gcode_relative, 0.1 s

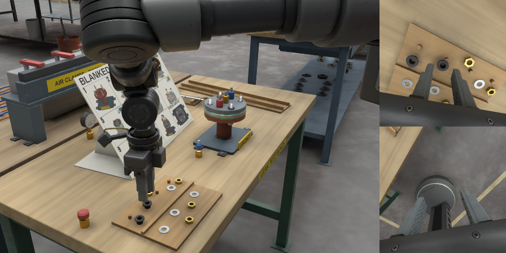R 427 -329 317, 0 0 -100, -27 -96 0, 57. L 415 483 54, 0 0 -100, 62 -78 0, 30. Base. Camera -201 807 541, 73 -53 -42, -59 -81 0

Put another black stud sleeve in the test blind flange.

G4 P0
